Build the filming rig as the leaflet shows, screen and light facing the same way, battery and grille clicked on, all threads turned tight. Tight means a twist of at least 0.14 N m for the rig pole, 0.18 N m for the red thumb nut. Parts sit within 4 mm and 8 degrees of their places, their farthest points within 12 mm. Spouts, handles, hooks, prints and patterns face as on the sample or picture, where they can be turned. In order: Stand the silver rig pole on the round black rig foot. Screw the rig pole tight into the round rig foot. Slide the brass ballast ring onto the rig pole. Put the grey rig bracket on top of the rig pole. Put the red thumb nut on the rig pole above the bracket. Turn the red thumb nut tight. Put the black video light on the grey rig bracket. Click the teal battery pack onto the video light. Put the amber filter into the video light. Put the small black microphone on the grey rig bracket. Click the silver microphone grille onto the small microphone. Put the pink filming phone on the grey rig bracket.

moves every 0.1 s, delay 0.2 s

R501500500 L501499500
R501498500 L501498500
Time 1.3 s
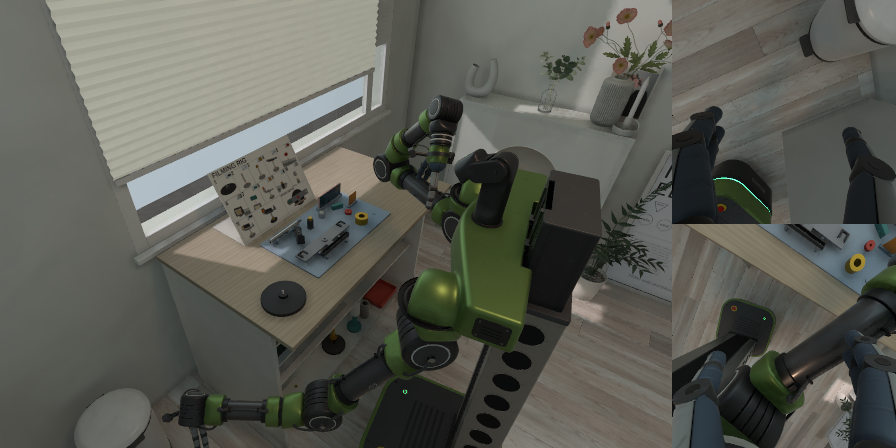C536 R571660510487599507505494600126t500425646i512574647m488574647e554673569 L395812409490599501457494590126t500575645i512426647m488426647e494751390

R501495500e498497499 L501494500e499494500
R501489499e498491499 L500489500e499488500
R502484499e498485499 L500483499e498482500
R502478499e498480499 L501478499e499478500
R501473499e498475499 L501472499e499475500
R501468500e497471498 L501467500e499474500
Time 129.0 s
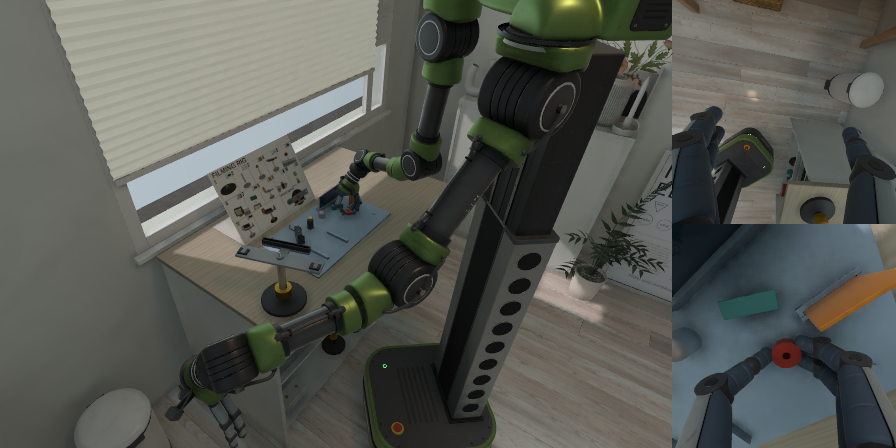C536 R517741598499600500593501537023t500480645i512520646m488520646e571651535 L439693354491599496416494555126t500575645i512426647m488426647e533632390

R500474498500499500500
R498469495500497500500
R494469484500493500500
R489472473500488500500
R483474461500483500500
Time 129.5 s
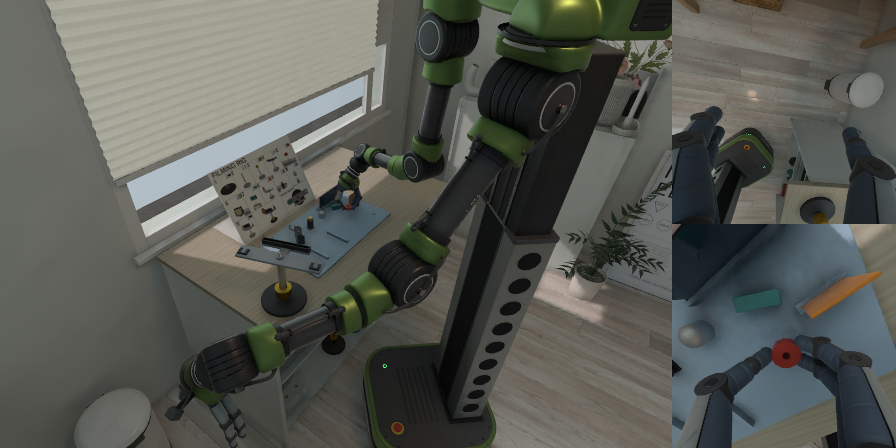C536 R516734597499600500592500539023t500480645i512520646m488520647e573651532 L439693354491599496416494555126t500575645i512426647m488426647e533632390

R480474454500479500500t500512496i500490497m500489497
R478474449500477500500t500513495i500489496m500488496
R478474447500477500500t500515495i500488496m500487496
R477474446499477500500
R477474447499477500500
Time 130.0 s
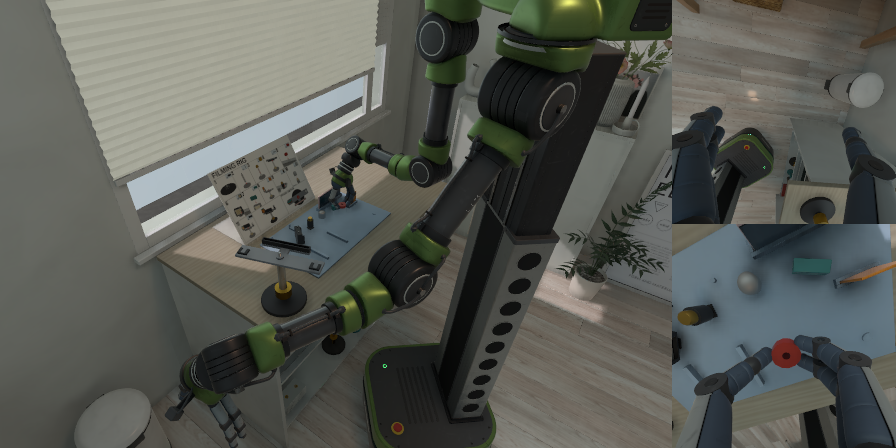C536 R508721580500600501580500561023t500480645i512519646m488520647e577651525 L439693354491599496416494555126t500575645i512426647m488426647e533632390

R476474447499476501500
R477474447499476501500
R477473446498476500500
R477473446499476500500
R476473447499476500500
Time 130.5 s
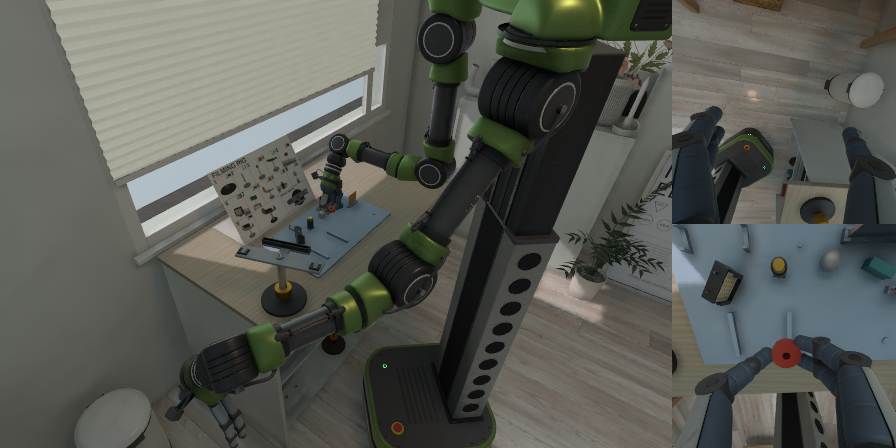C536 R496709554500600501550499587022t500481645i512519646m488520647e580650526 L439693354491599496416494555126t500575645i512426647m488426647e533632390

R476474447499476500500
R475476447498476500500
R476477446499477500500
R476480447499477500500
R476482447499476500500
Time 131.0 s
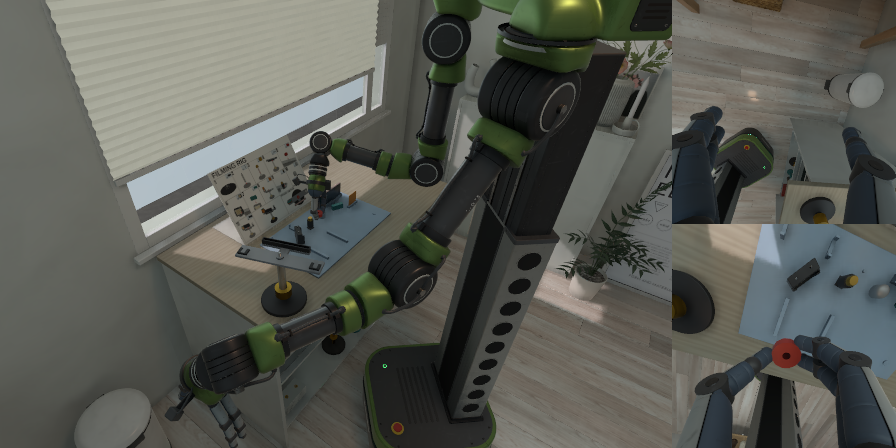C536 R486699533500600501519499598022t500481645i512519646m488520647e574651529 L439693354491599496416494555126t500575645i512426647m488426647e533632390

R476485447499476500500
R476487446499476500500
R477490447499477500500t500512496i500490497m500488496
R477492447499477500500t500510496i500491497m500489496
R478495448499477500500t500512496i500490497m500488496
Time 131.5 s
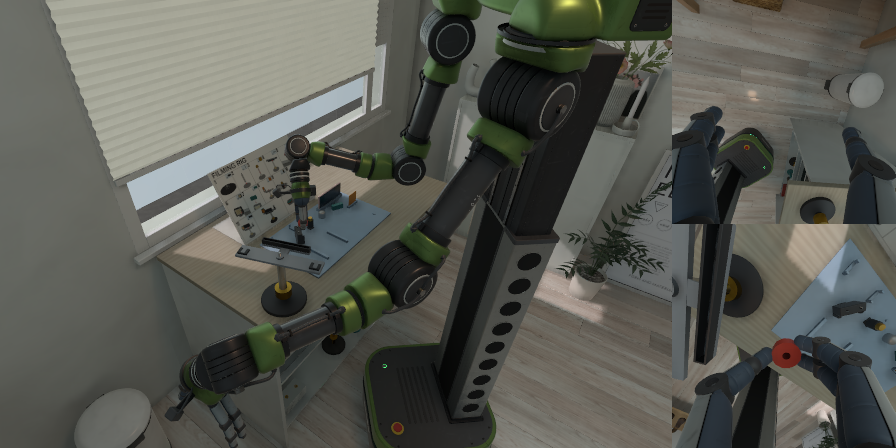C536 R475691509500600501483499598022t500481645i512519646m488520647e557649529 L439693354491599496416494555126t500575645i512426647m488426647e534632391

R479497451499478500500t500510496i500491497m500489496
R481498457499481500500t500512496i500490497m500488496
R485499464499484500500t500514495i500489496m500487496
R489499473499488500500t500512496i500490497m500489497
R493499482499491501500t500510497i500492497m500490497
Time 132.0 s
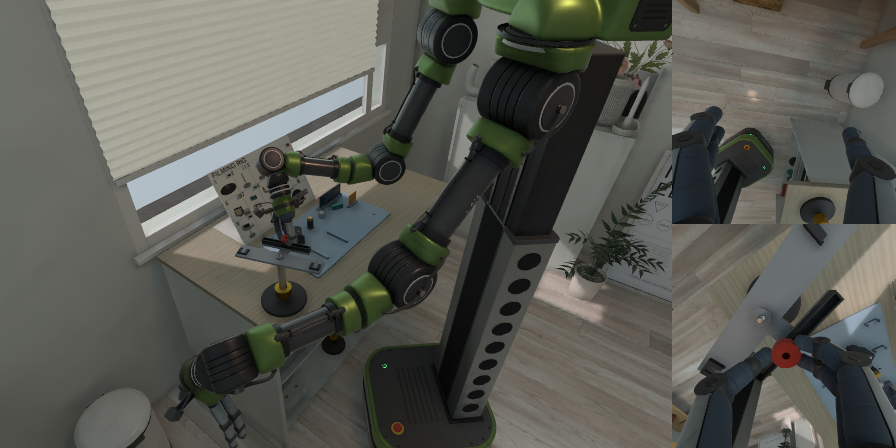C536 R464689487500600501451500587022t500480645i512519646m488520646e539644521 L439693354491599496416494555126t500575645i512426647m488426647e534632391

R496499491
R499499497
hold
hold
hold
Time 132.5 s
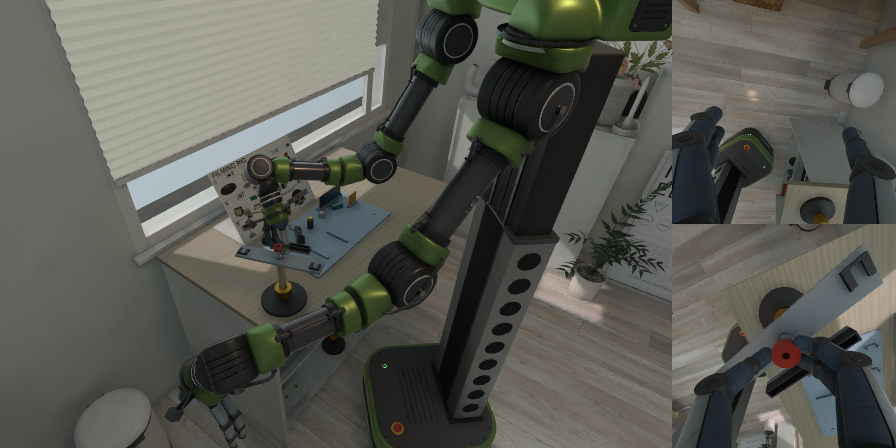C536 R460689478500600500440500580023t500480645i512519646m488520646e533641517 L439693354491599496416494555126t500575645i512426647m488426647e534632391

hold
R501499502
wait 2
R502500502501500499500
R502502502
R502504502502499499500
R501505502
R501505501
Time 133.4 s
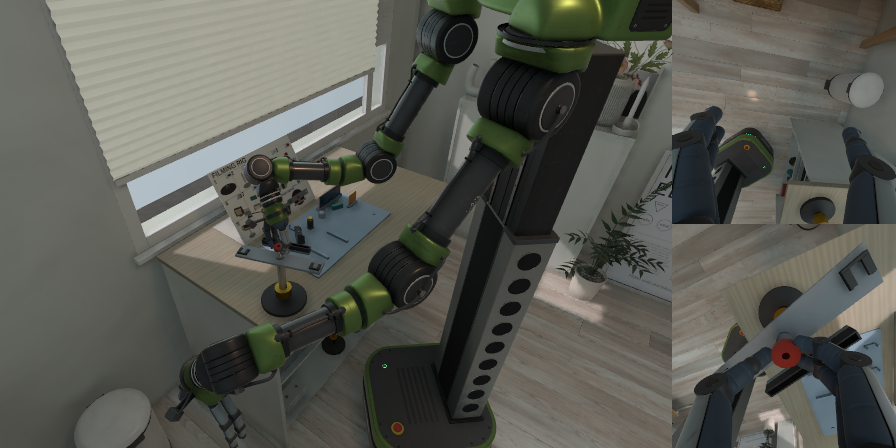C536 R461690479501600501440500580023t500480645i512519646m488520646e533640517 L439693354491599496416494555126t500575645i512426647m488426647e534632391

R501505501
R502505501
R502505502
R502505502
R501506502
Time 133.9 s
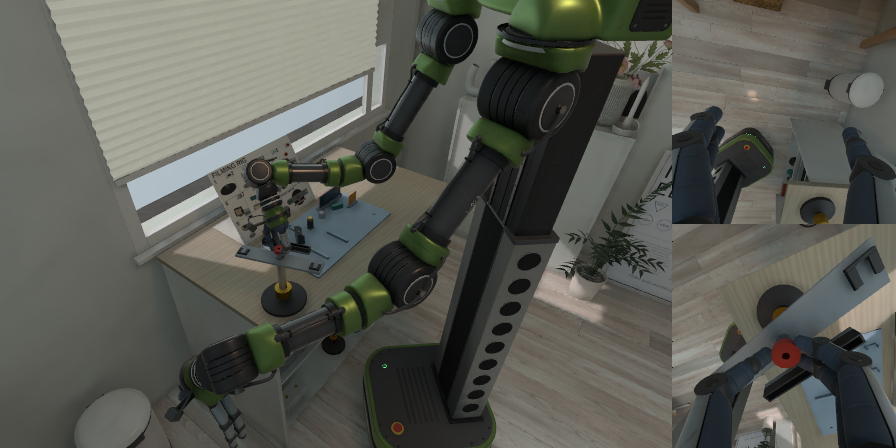C536 R460692479501600502439499579023t500480645i512519646m488520646e533640517 L439693354491599496416494555126t500575645i512426647m488426647e534632391

R501497501i500493498
hold
Rm500491497
hold
hold
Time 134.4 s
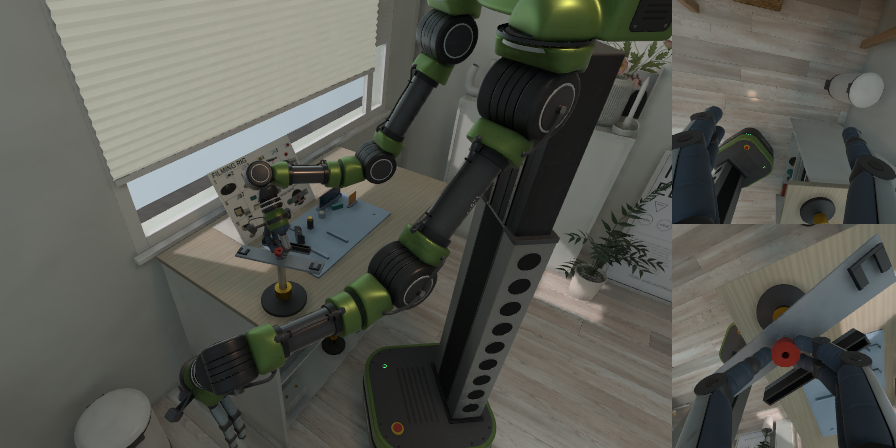C536 R461693479501600502439499579023t500480645i512519646m488520647e533641517 L439693354491600496416494555126t500575645i512426647m488426647e534632391

hold
R501500501501523500500t500505498i500496499m500495498
R500500501501545501500t500501500i500499500m500499500
R500500501501561501500t500499500i500501500m500501500
R501500502501564502500t500501500m500500501
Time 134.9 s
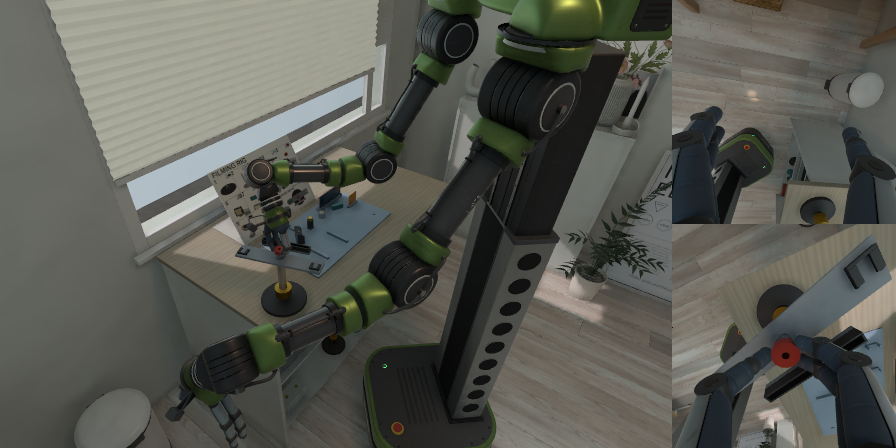C536 R461692479501600502444499583023t500479645i512519646m488520646e533641517 L439693354491599496416494555126t500575645i512426647m488426647e534632391

R501500502501565502500m500499500
R501500501501565502500t500500499m500501500
R501499501501564502500t500493499i500507500m500507499
R500500501501559502500t500492499
R500500501499542503500t500493500m500505500
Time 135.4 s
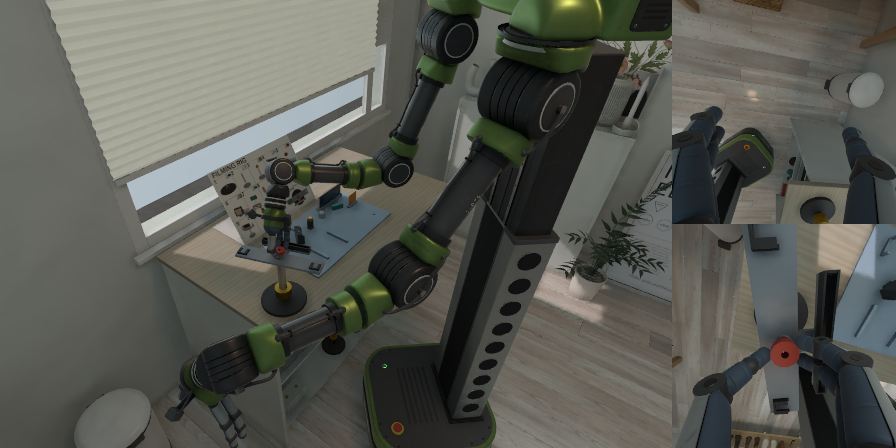C536 R460692479502600503545496589027t500477645i512521646m488521647e550647521 L439693354491599496416494555126t500575645i512426647m488426647e534632391

R500502500498519503500t500498500
R501501501498485502500
R502501501499458500500t500501500
R502500501499440500500t500501501
R501499500499435500500
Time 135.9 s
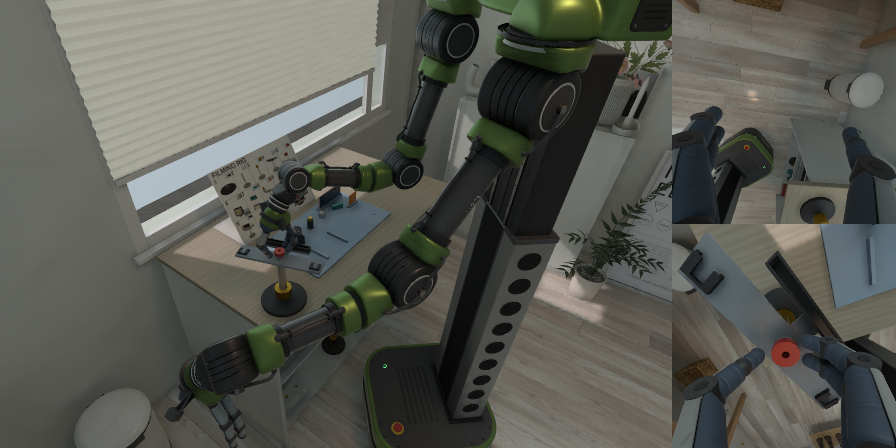C536 R460693479500600501577499564040t500470645i512527646m488527647e554648521 L439693354491599496416494555126t500575645i512426647m488426647e534632391

R501499500499434500500
R501498500499434500500t500504500i500496500m500495500
R501498501499433499500t500506500
R501498501499441499500t500506500i500496500m500495500
R501498501499479499500t500505500i500496500m500496500
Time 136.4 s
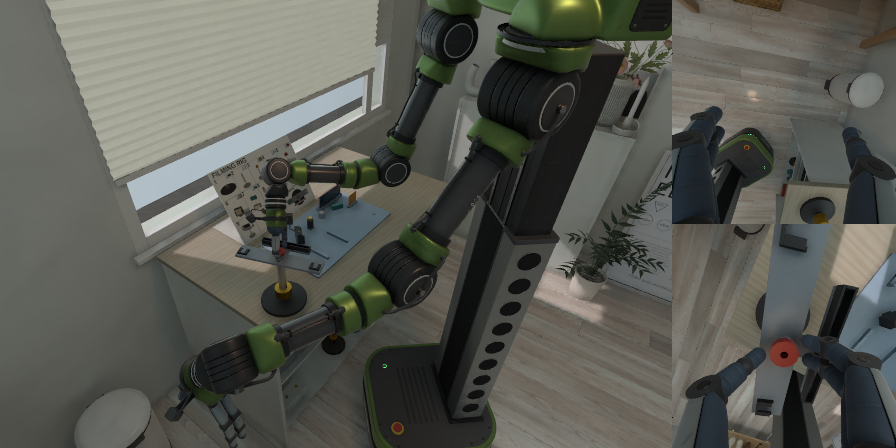C536 R460693479499600501492498600038t500472646i512527646m488527647e543645520 L439693354491599496416494555126t500575645i512426647m488426647e534632391

R501499501500522500500t500509497i500494499m500493498
R501500501500553500500t500517493i500488496m500487495
R501499502500564500500t500501500i500499500m500499500
R501499502500566501500t500499501i500502501
R500499502500567501500i500501501
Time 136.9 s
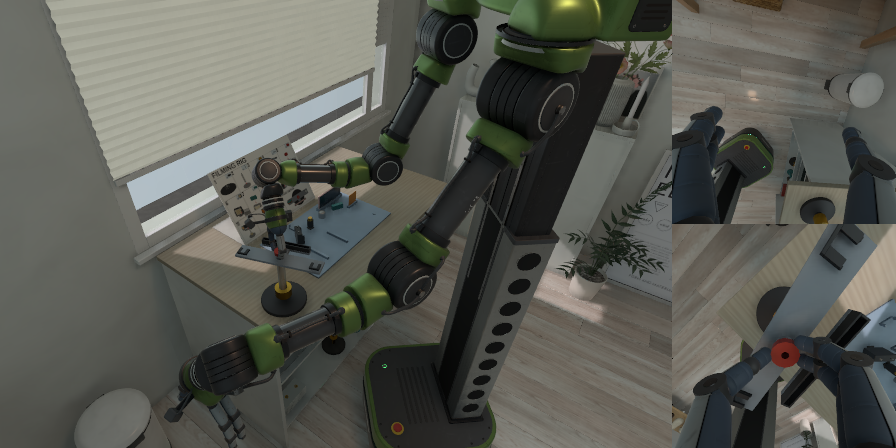C536 R460693479500600501475499597023t500480645i512519645m488520646e540644519 L439693354491600496416494555126t500575645i512426647m488426647e534632391

R500500501500566501500t500502499i500499500
R499500501500561501500t500502499i500499499m500501500
R500499501500543502500t500500499i500501499m500503500
R500499501500519501500t500498499i500503499m500504499
R501499501500486501500t500497500i500504500m500505500
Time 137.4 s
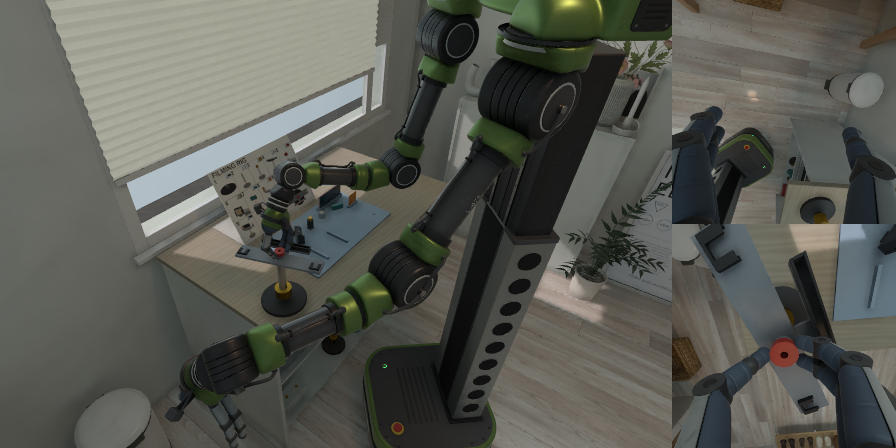C536 R460693479501600501568498574026t500478645i512520646m488520646e552648521 L439693354491599496416494555126t500575645i512426647m488426647e534632390

R502500501500458500500t500495500i500505500m500504500
R502499501499441500500i500504501m500503501
R501498500498435500500i500503501m500502500
R501499500498434500500i500502501
R501499500499433500500t500503500i500497500m500496500
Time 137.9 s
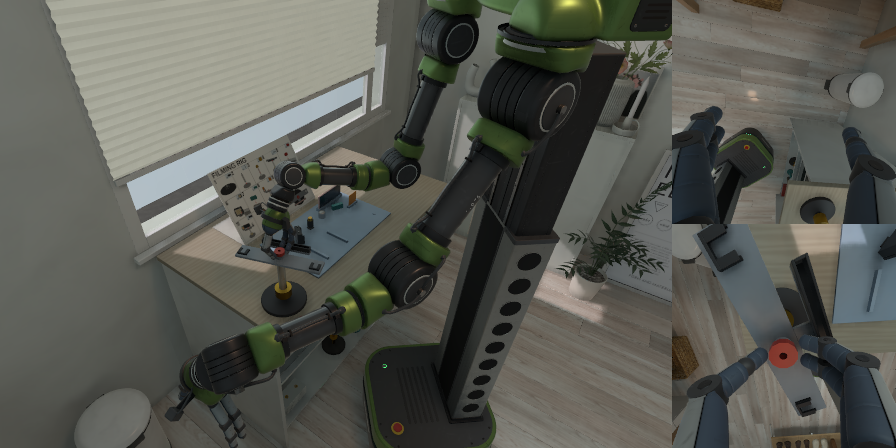C536 R460693479500600502541499591036t500472645i512526646m488526647e548647521 L439693354491599496416494555126t500575645i512426647m488426647e534632391

R501498500499433500500t500504500i500495500
R501498500499441499500t500504500m500495500
R501498501499479499500t500504500i500496500m500496500
R501499501500522499500t500503499i500497499m500497499
R501500502501553500500t500513496i500490497m500489497
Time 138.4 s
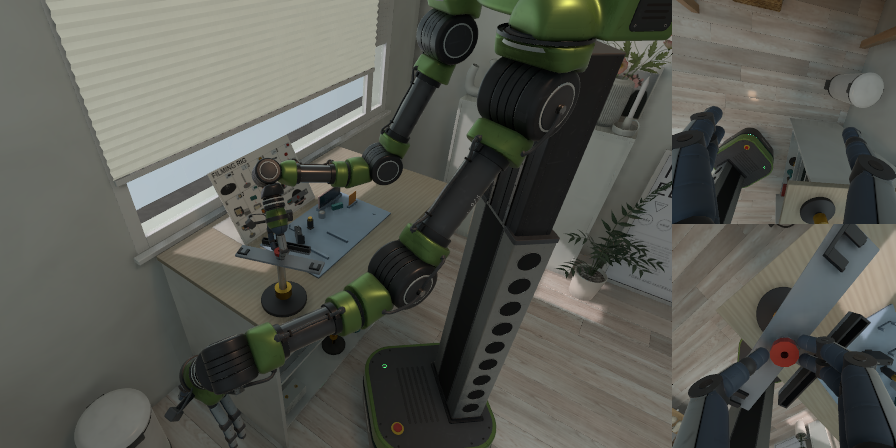C536 R460693479499600500454499589030t500475645i512523646m488523647e537642518 L439693354491599496416494555126t500575645i512426647m488426647e534632391

R501499502500564500500t500521491i500484494m500483494
R501499501500566501500t500520492m500483494
R501499501500567501500t500514495i500491497m500488496
R501499501500566501500t500504499i500498499m500497499
R500499501500562501500t500499500i500501500m500501500
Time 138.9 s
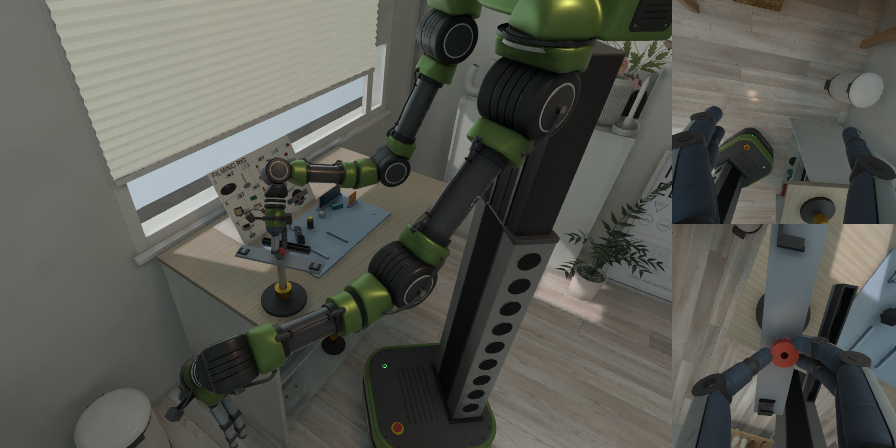C536 R460693479501600501515499599021t500480644i512517645m488519646e545646521 L439693354491599496416494555126t500575645i512426647m488426647e534632391

R500499501500543502500t500498500i500503500m500503500
R500499501500519502500t500497500i500504500m500504500
R501499501500485501500t500496500i500505500m500504500
R502500501500458500500t500497500
R501500501500441500500t500498501i500504501m500503500
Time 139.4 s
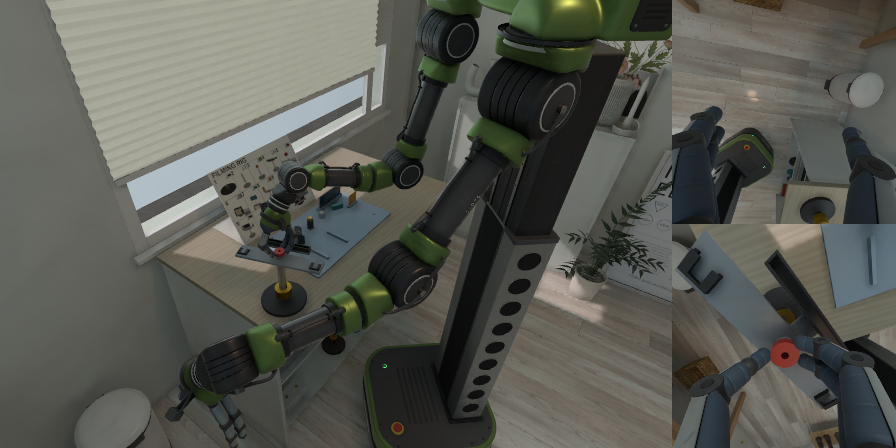C536 R460693479500600500579500561027t500477644i512520645m488522646e554648521 L439693354491599496416494555126t500575645i512426647m488426647e534632391

R500499500499435500500t500498501i500504501
R501499500499434500500t500498501m500502500
R501498500498433500500t500503501i500497501m500496501
R502498501498433500500t500504500m500496500
R501498501499441499500t500505500i500495500m500495500
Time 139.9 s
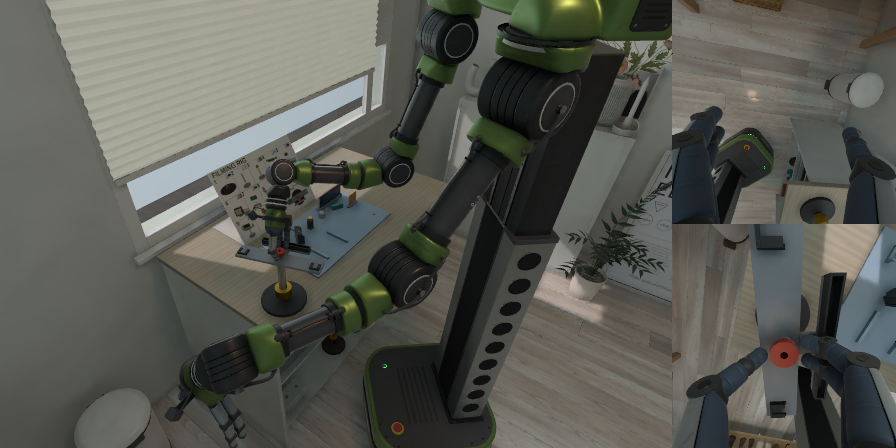C536 R460693479500600502512498599036t500473645i512526646m488526646e546646521 L439693354491599496416494555126t500575645i512426647m488426647e534632391

R501499501500479499500t500504499i500497499m500497499
R501499501500522499500t500513496i500490497m500490497
R501500501500553500500t500504499i500497499m500497499
R501499501500564501500t500509497i500493498m500494498
R501499502500567501500t500514494i500489496m500490497
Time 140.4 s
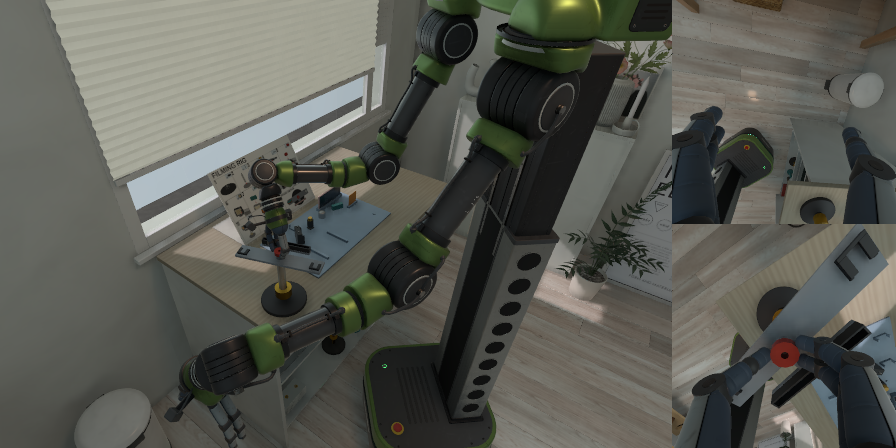C536 R460693479500600501458499591024t500479645i512520646m488520646e537642519 L439693354491600496416494555126t500575645i512426647m488426647e534632391

R500499502500567501500t500511496i500492498m500493498
R500499502500566501500t500503499i500498499m500499499
R500499502500561501500t500499500i500502500m500502500
R500499501500543501500t500497500i500503500m500503500
R500499501500519501500t500496500i500504500m500504500
